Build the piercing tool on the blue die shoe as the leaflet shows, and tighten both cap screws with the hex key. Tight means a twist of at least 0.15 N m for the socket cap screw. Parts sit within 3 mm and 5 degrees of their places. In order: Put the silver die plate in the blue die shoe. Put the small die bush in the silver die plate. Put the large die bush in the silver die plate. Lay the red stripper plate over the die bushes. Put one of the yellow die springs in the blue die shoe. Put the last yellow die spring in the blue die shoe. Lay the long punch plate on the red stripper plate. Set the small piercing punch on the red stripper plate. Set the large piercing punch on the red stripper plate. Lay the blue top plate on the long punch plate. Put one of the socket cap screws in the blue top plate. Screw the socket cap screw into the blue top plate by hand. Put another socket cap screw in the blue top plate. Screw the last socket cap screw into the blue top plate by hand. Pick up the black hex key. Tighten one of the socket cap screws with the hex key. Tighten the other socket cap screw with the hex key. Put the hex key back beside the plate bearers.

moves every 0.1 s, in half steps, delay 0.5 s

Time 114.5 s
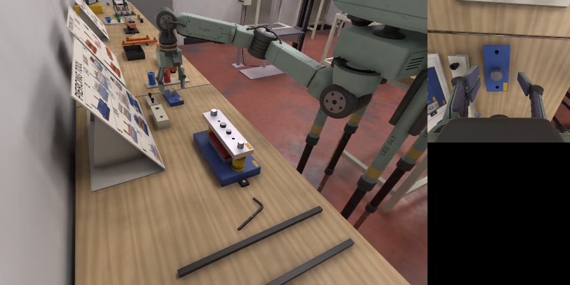C539 R460603462501600500589499545076e547561475

R496512498
R496524498497500500500
R496530498
R499528498
R499520498
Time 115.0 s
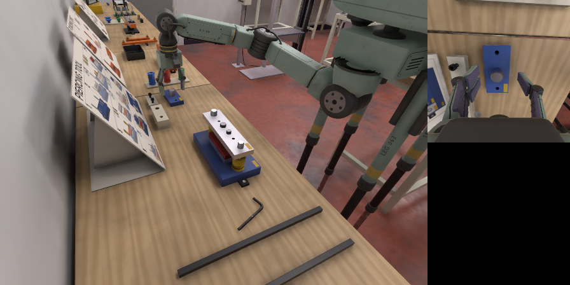C539 R460603462500600501589500545076e547562475

hold
R500504500
hold
R500500500500500500467
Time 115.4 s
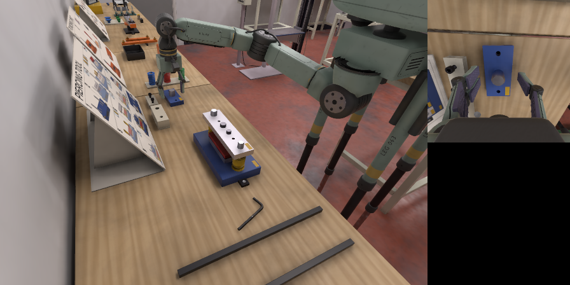C539 R459608461501600499589500545076e547564475

hold
hold
hold
hold
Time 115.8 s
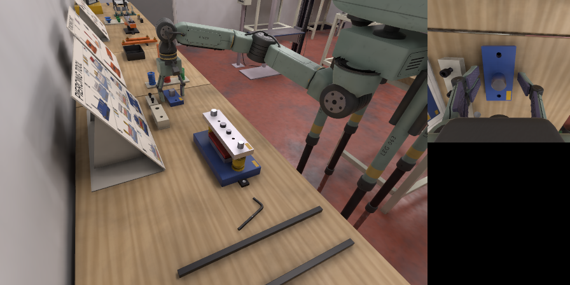C539 R459610461500600499589500545076e547565476

hold
hold
hold
hold
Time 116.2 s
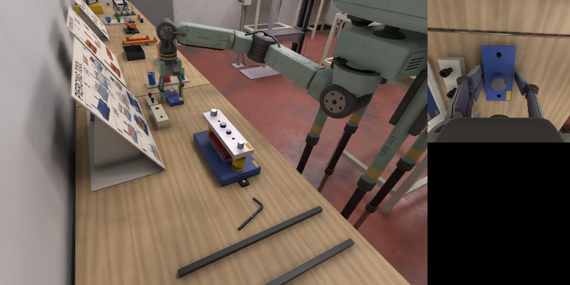C539 R459610461501600499589500545057e547565476

hold
R500494500
R502486499
R506472491
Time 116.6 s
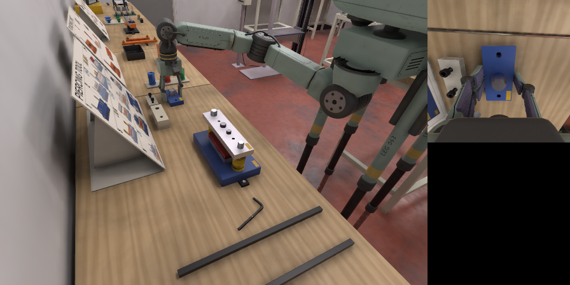C539 R459610461501600499589500545056e547565476

R512458479
R522450462
R530446449e517454500
R538448436e520450501
R544450430500502500500e517458500
